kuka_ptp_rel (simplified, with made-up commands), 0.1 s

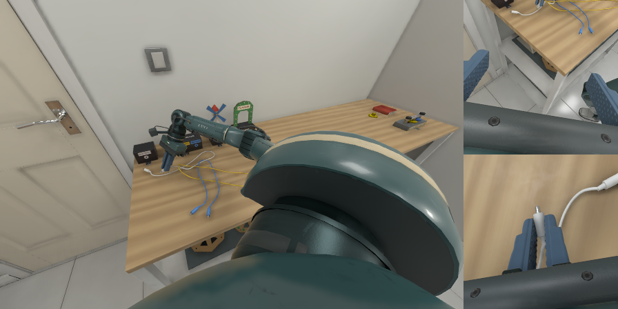R joints 55 45 -45 65 -87 85 -74, 560 -289 58, 8 56 -82, 99 -13 0, 11. L joints 50 47 -11 105 -72 91 -38, 449 199 328, 18 -84 -52, -98 -14 -12, 110. Torso joints 360. Base. Head -55 39. Camera 78 -70 498, 44 -63 -63, -82 -57 0

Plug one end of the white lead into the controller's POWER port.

R: PTP_REL {A1 -1.29, A2 1.59, A3 0.45, A4 3.02, A5 -0.79, A6 -2.62, A7 4.84}
R: GRIP(0.0)
